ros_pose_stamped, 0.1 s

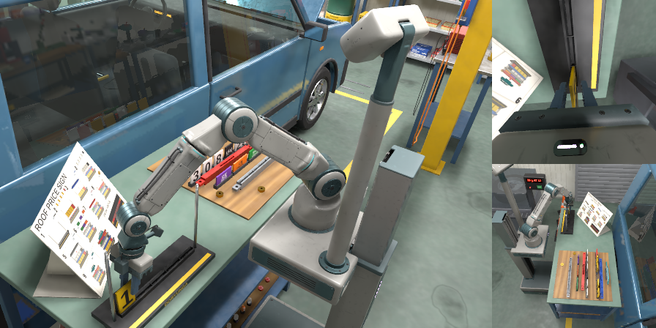R 357 530 940, 0 14 -99, -100 2 0, 28. Base. Camera -256 1067 1905, 40 -72 -56, -84 -53 9
pose: {position: {x: 0.3565, y: 0.5298, z: 0.9401}, orientation: {x: -0.699, y: 0.711, z: 0.051, w: 0.051}}
gripper: {position: 0.0276}
base: {forward: 0.0000, left: 0.0000, turn_left: 0.000}

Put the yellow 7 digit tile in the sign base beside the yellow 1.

pose: {position: {x: 0.3577, y: 0.5271, z: 0.9649}, orientation: {x: -0.699, y: 0.711, z: 0.052, w: 0.052}}
